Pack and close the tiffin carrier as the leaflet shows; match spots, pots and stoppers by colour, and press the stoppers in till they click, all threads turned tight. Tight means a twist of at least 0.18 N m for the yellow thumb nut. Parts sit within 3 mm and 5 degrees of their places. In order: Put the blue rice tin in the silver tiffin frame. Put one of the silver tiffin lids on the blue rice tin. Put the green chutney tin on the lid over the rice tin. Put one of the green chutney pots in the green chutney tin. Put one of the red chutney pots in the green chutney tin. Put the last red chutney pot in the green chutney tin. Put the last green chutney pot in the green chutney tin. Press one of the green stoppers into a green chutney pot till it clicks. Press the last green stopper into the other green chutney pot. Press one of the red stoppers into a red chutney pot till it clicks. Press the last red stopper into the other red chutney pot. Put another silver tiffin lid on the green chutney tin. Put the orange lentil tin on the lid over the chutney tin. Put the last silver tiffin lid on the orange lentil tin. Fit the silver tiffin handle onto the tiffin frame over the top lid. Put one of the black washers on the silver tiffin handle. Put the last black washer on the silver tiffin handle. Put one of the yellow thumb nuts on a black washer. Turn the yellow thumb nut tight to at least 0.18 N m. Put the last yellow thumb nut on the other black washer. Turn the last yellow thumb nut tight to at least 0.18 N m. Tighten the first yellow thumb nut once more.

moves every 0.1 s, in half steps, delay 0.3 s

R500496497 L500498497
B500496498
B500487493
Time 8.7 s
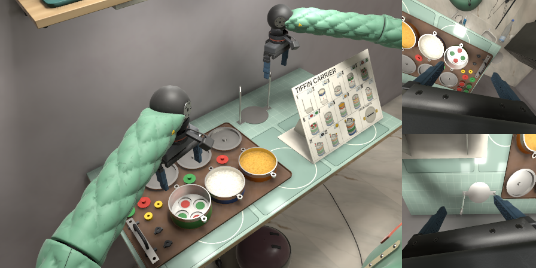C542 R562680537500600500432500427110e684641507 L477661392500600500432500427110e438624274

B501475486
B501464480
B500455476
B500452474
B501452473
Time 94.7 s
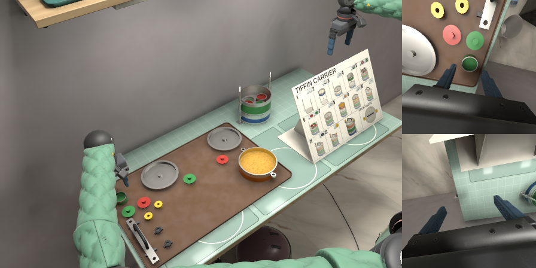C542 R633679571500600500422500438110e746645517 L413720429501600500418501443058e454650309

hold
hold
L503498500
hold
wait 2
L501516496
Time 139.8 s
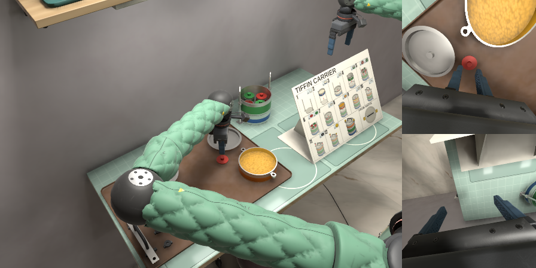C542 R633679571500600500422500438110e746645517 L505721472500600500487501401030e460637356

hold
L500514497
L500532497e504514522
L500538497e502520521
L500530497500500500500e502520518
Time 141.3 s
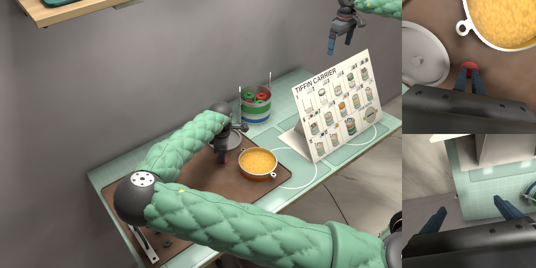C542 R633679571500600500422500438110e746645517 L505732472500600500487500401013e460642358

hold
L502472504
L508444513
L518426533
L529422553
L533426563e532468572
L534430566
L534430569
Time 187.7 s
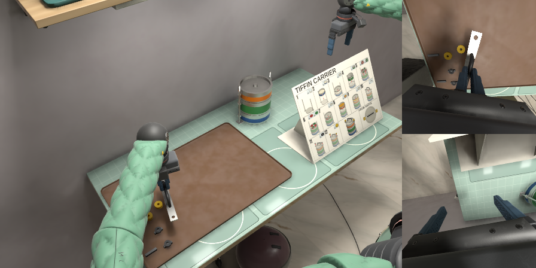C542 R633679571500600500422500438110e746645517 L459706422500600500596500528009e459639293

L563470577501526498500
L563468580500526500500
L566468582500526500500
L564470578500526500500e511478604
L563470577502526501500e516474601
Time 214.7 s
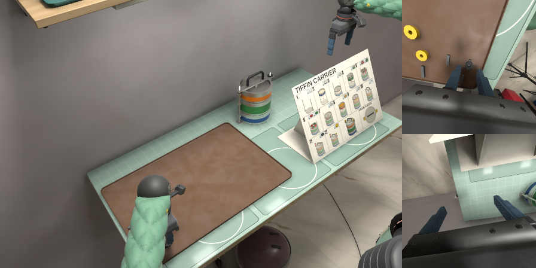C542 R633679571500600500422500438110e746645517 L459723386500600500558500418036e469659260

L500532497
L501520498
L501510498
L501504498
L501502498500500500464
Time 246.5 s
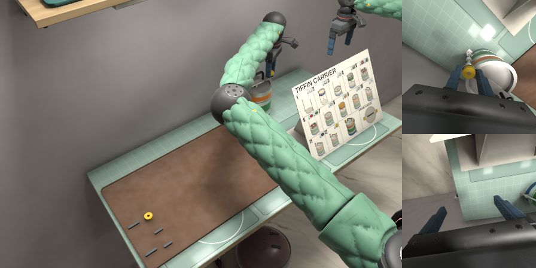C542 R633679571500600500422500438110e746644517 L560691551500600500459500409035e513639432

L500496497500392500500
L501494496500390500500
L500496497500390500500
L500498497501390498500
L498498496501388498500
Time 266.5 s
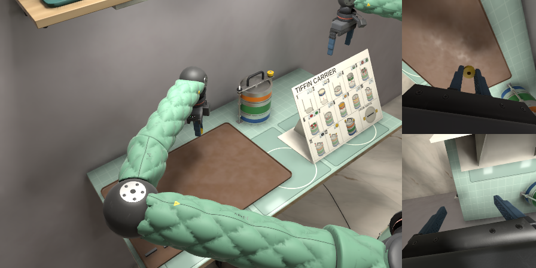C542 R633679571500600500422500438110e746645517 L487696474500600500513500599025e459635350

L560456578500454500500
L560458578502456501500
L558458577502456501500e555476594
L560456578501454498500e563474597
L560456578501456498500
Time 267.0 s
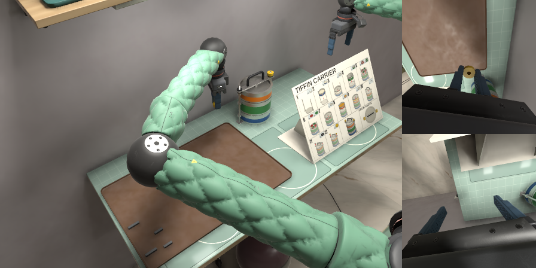C542 R633679571500600500422500438110e746645517 L502686495500600500474500597025e469626375

L560460578502456501500
L555472571502460501500
L546490560502466501500
L526508536503478500500
L511518513501490498500
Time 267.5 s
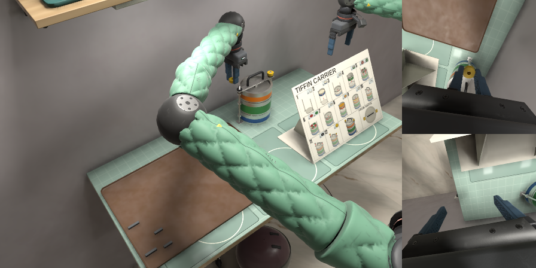C542 R633679571500600500422500438110e746645517 L520674520500600500433500574025e485618397

L501516498
L500508497
hold
hold
hold
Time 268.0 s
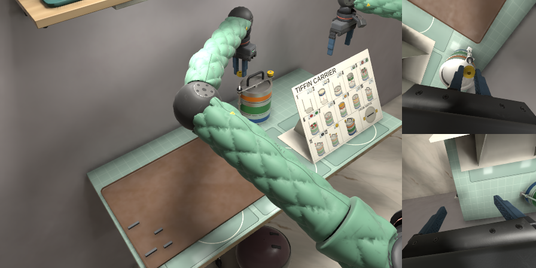C542 R633679571500600500422500438110e746645517 L526676529500600500421500561025e492619406

hold
hold
hold
L499498494
L497498493
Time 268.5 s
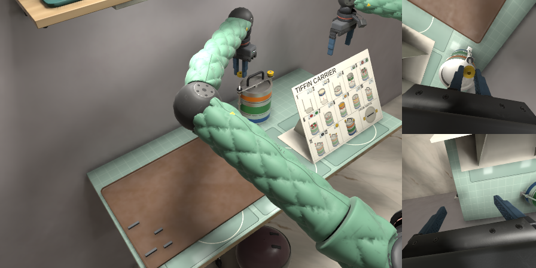C542 R634679571500600500422500438110e746645517 L527676529500600500421500562025e492619406

hold
hold
L501496496
hold
hold
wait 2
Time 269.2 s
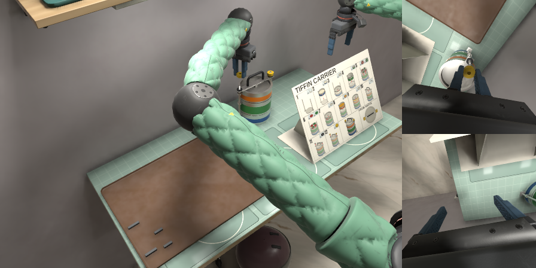C542 R633679571500600500422500438110e746645517 L526677529500600500421500562025e491619405

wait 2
L498522499
L497544500
L497548500
L500534497
L501522496
L501514496
hold
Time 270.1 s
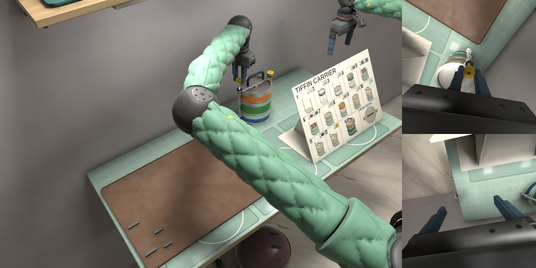C542 R633679571500600500422500438110e746645517 L526684529500600500421500562025e490622406

L500500497
hold
hold
hold
hold
hold
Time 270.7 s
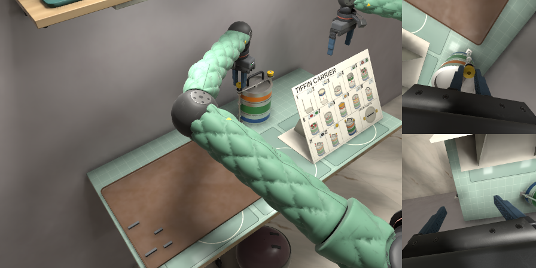C542 R633679571500600500422500438110e746645517 L526689529500600500421500562025e490624406

L501496498
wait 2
L500504497
L500510497500506500500
L500508497500546500500
L501500498502588501500
L502496497502606501500
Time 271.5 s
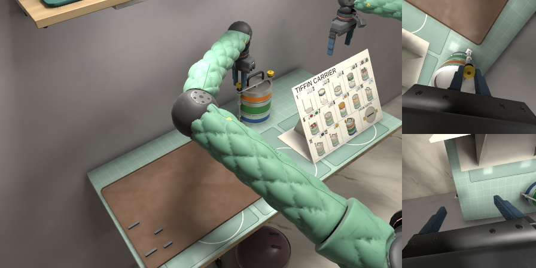C542 R633679571500600500422500438110e746645517 L526689529500600500421500562025e490625407

L501496498500612500500
L501496498500612500500
L502496497500612500500e505526516
L502496497500612500500
L502496497500612500500
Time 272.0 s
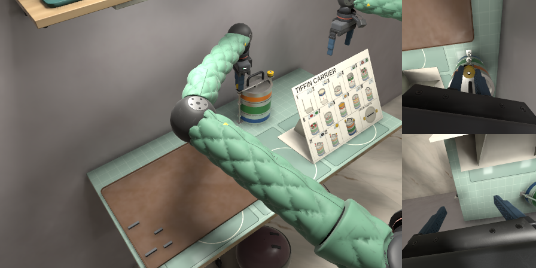C542 R633679571500600500422500438110e746645517 L526690529500600500485500599025e488630407

L502496497500612500500
L502496497500612500500
L502496497500612500500
L502496497500610500500
L502496497500614500500e508520516
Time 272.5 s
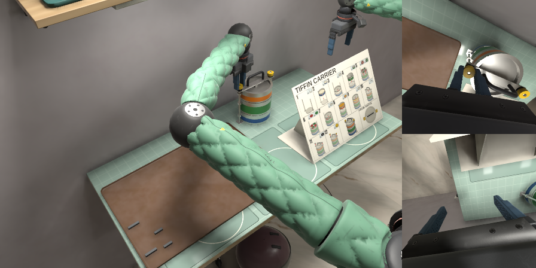C542 R633679571500600500422500438110e746645517 L526690529500600500578500562025e487635407

L502496497500612500500
L502496497500610500500
L502496497500612500500
L502496497500612500500
L502496497500610500500
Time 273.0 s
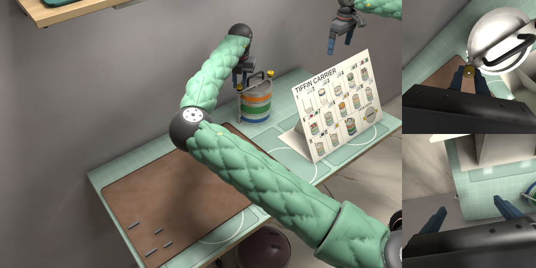C542 R633679571500600500422500438110e746644517 L526690529500600500593500463025e486639408

L502496497500610500500
L502496497500612500500
L502496497500610500500e511512515
L501496498500610500500
L501496498500610500500
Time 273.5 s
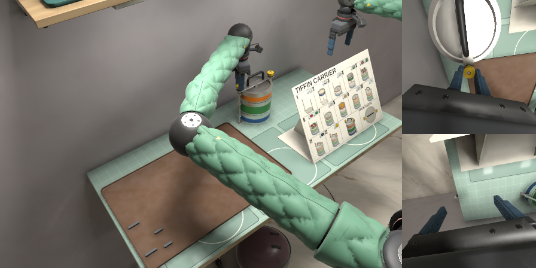C542 R633679571500600500422500438110e746644517 L526691529500600500513500401025e486643408

L500496497500610500500
L500496497500606500500
L501496498502606501500
L501496498502604501500
L501496498500582500500
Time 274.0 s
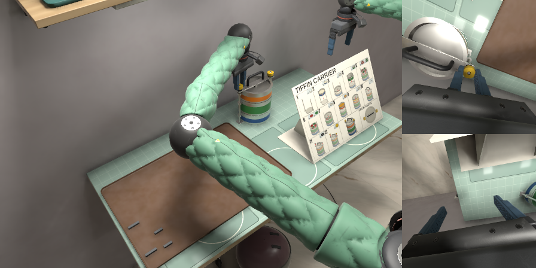C542 R633679571500600500422500438110e746645517 L526691529500600500421500439025e485645408

L501496498500542500500
hold
hold
L500496497
hold
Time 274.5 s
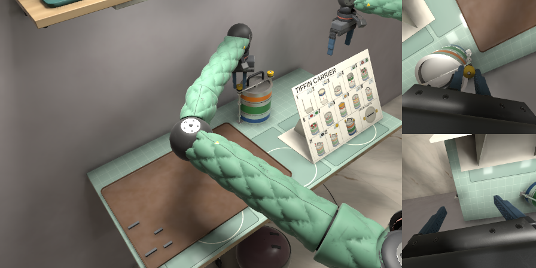C542 R633679571500600500422500438110e746645517 L526691529500600500401500511025e485647409

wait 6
L500496497500500500510
hold
hold
hold
hold
L501498496502472501500
L501498496502432501500
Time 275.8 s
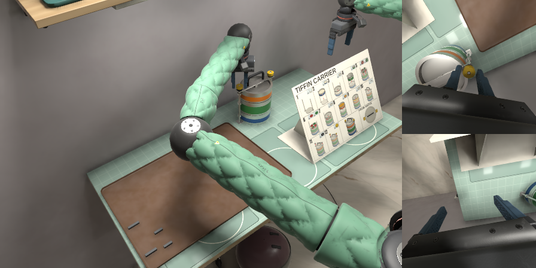C542 R633679571500600500422500438110e746645517 L526691529500600500401500512035e485647409

L500496497500408500500
L501496498501396498500
L502498497501394498500
L501498496500394500500
L500496497500394500500
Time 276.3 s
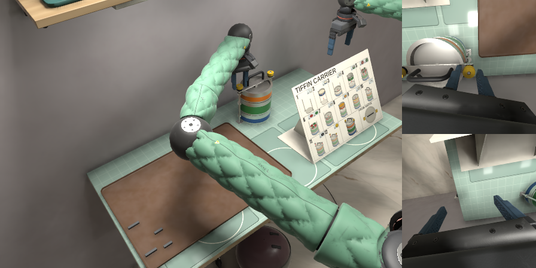C542 R633679571500600500422500438110e746645517 L526690529500600500408500460035e485647409

L500496497501396498500e511496513
L500498497501394498500
L498496496500394500500
L500496497500396500500
L500496497500394500500
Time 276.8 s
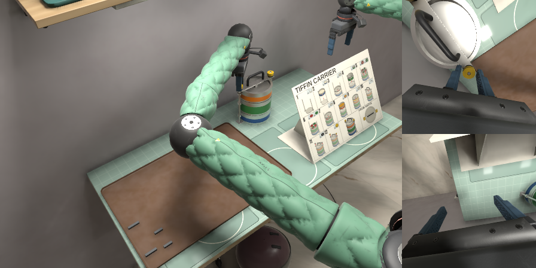C542 R633679571500600500422500438110e746645517 L526691529500600500486500401035e486645408

L501498496500394500500
L501498496500396500500
L500496497503392500500e510492510
L500496497503392500500
L500496497500394500500
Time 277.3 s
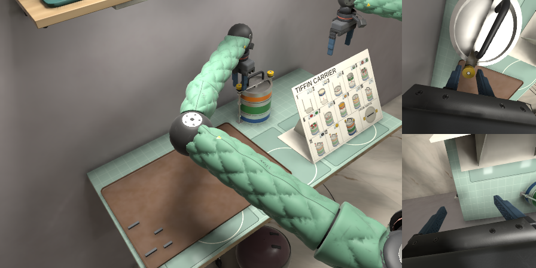C542 R633679571500600500422500438110e746645517 L526691529500600500575500434035e486642408

L500496497500396500500
L500496497500396500500
L500498497500394500500
L501498496501394498500
L501496496501394498500e512490511
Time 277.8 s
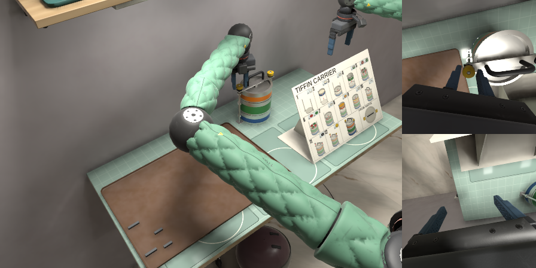C542 R633679571500600500422500438110e746645517 L526691529500600500596500529035e486638408

L500496497500394500500
L500496497500388500500
L500498497500388500500
L500496497500390500500
L501496496500390500500
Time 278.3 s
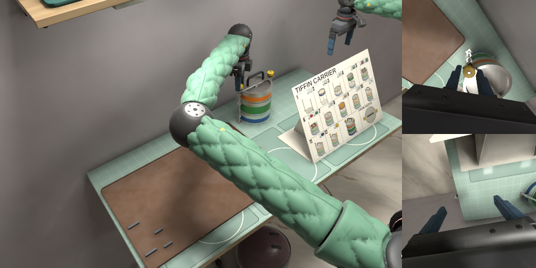C542 R633679571500600500422500438110e746645517 L526691529500600500525500597035e487634407

L501496496500416500465
L500496497500460500500
hold
hold
hold
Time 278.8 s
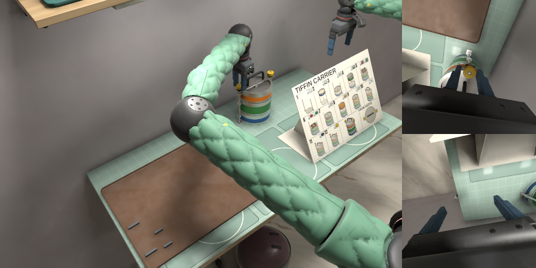C542 R633679571500600500422500438110e746645517 L526691529500600500441500581035e488630407

hold
L500498497500526500500
L500498497500568500500
L500498497500596500500
L500498497500606500500
L501498496500606500500
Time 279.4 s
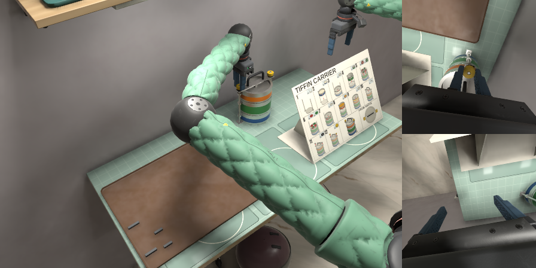C542 R633679571500600500422500438110e746645517 L526691529500600500450500586025e488630407

L500498497500606500500e507522515
L500498497500606500500
L501498496500606500500
L500498497500604500500
L500498497500606500500
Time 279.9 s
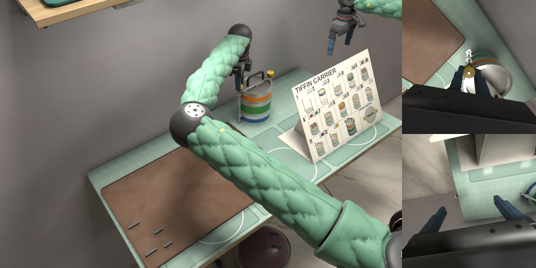C542 R633679571500600500422500438110e746645517 L526691529500600500546500589025e487634407

L501498496500606500500
L500498497500606500500
L500498497500608500500
L500498497502606501500
L500498497500608500500e509514514
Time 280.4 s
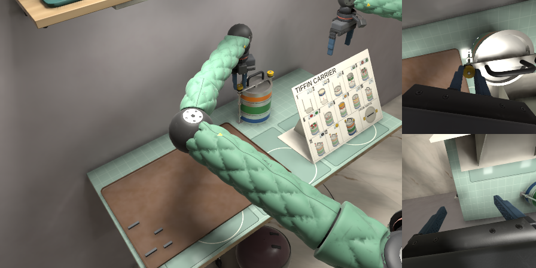C542 R633679571500600500422500438110e746645517 L526691529500600500600500508025e486639408

L500498497500606500500
L500498497502606501500
L500498497502608501500
L500498497502606501500
L500498497502608501500
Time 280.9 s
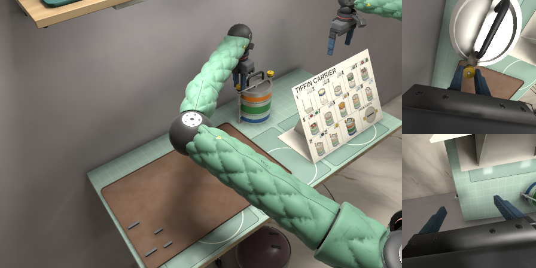C542 R633679571500600500422500438110e746645517 L526691529500600500568500426025e486642408

L500498497500608500500
L500498497500606500500
L500498497502608501500
L500498497502606501500
L500498497500608500500
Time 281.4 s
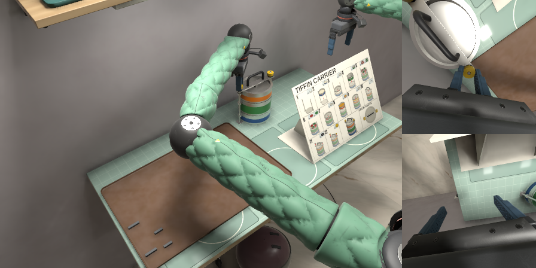C542 R633679571500600500422500438110e746645517 L526691529500600500463500407025e485645408

L500498497500606500500
L500498497500604500500e511506513
L500498497500592500500
L500498497500552500500
hold
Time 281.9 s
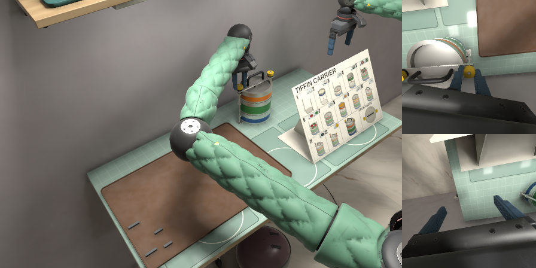C542 R633679571500600500422500438110e746645517 L526691529500600500401500483025e485648409

hold
L500498497500500500510
hold
hold
hold
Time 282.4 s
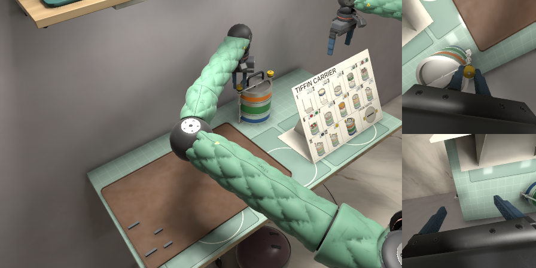C542 R633679571500600500422500438110e746645517 L526691529500600500401500516025e485647409

hold
L501494496502468501500
L501496496502424501500
L501496496501400498500
L500498497501396498500
L500498497500394500500
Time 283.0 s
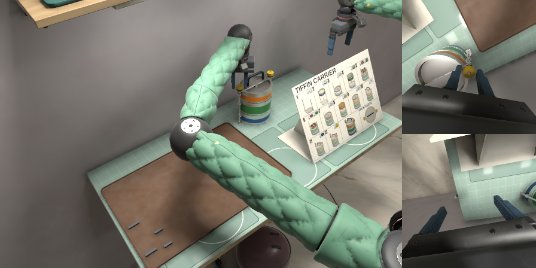C542 R633679571500600500422500438110e746645517 L526691529500600500400500506035e485647409

L501498498500396500500
L501496496501396498500
L501496496501394498500
L500496497500394500500e512498514
L500496497500392500500
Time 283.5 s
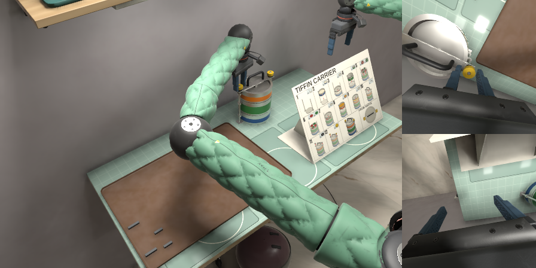C542 R633679571500600500422500438110e746645517 L526691529500600500439500421035e485646409

L500496497500394500500
L500498497501392498500
L500496497501394498500e510492510
L499496494500394500500
L501496496500396500500
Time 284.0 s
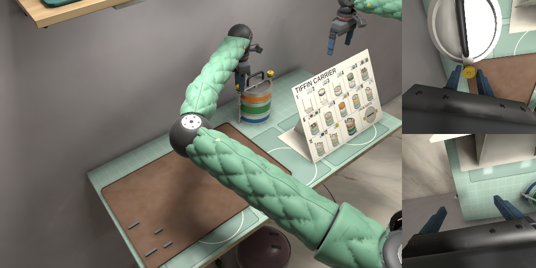C542 R633679571500600500422500438110e746645517 L526691529500600500534500406035e486644408

L500498497500394500500
L500496497500392500500
L500496497500394500500
L500496497500396500500
L500496497500394500500
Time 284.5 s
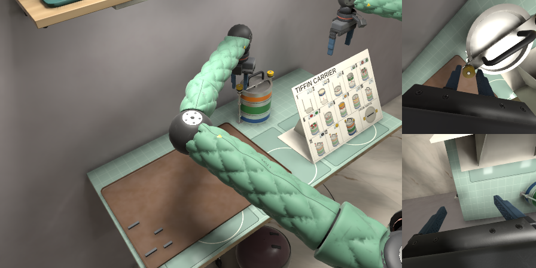C542 R633679571500600500422500438110e746645517 L526691529500600500595500469035e486640408

L501498496502396501500
L501498496502394501500
L500496497500390500500e515488513
L500496497501388498500
L501496498501390498500
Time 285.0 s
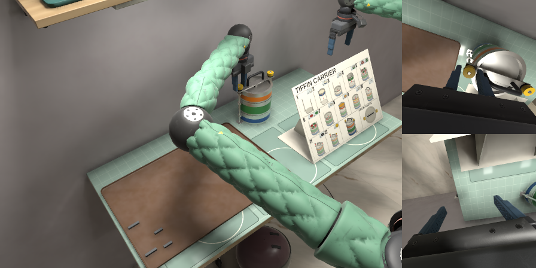C542 R633679571500600500422500438110e746645517 L526691529500600500570500571035e486637407

L501496496500390500500
L500494497500390500465
L500496497500422500500
L501498496500470500500
L501498496
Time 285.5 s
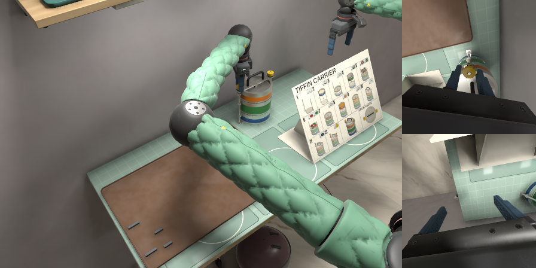C542 R633679571500600500422500438110e746645517 L526691529500600500473499596035e487632407

hold
L501498496500534500500
L501498496500580500500
L501498496500606500500
L501498496500614500500
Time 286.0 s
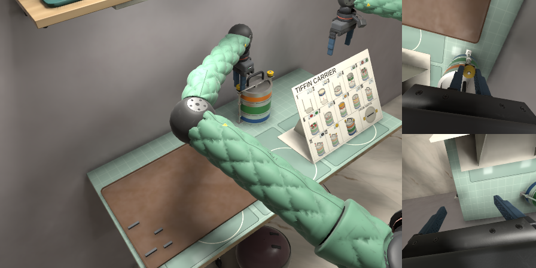C542 R633679571500600500422500438110e746645517 L526691529500600500441499581025e488630407

L501498496500614500500
L501498496500612500500e509522519
L501498496499610502500
L501498496499606502500
L500498497500606500500
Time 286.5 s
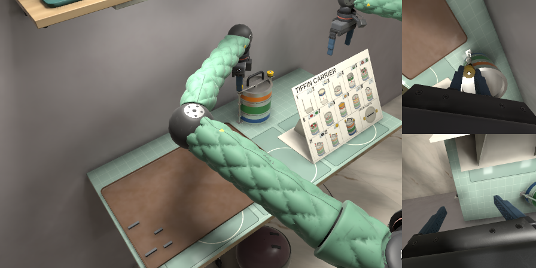C542 R633679571500600500422500438110e746645517 L526691529500600501518499598025e486635407

L500498497500608500500
L500498497499606502500
L500498497500606500500
L501498496500606500500
L501498496500606500500
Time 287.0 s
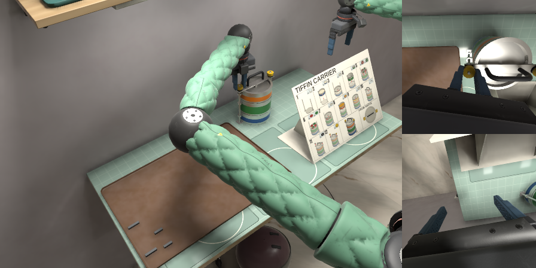C542 R633679571500600500422500438110e746645517 L526691529500600501597500526025e486639407

L500498497500606500500e509514514
L500498497500604500500
L500498497500606500500
L500498497500606500500
L500498497500608500500
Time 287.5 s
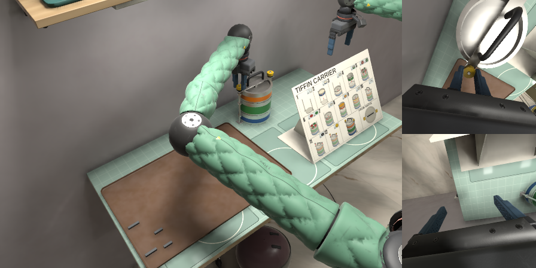C542 R633679571500600500422500438110e746645517 L526691529500600500573500432025e486642408

L500498497500606500500
L500498497500606500500
L501498496500604500500
L501498496500606500500
L500498497500606500500
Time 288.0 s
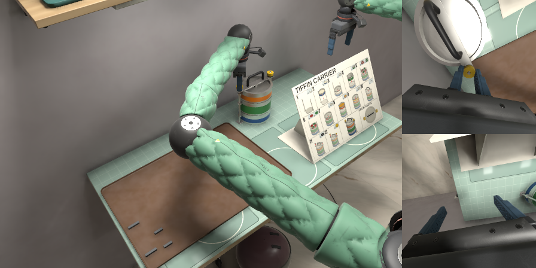C542 R633679571500600500422500438110e746645517 L526691529500600500481500402025e485645408

L500498497500604500500e511510515
L501498496500604500500
L500498497502604501500
L500498497500576500500
L500498497500532500500
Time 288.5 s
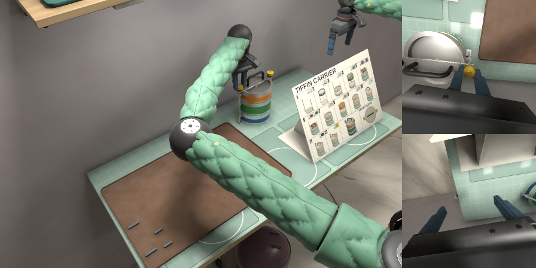C542 R633679571500600500422500438110e746645517 L526691529500600500407500464025e485647408

hold
hold
L500498497500500500510
hold
hold
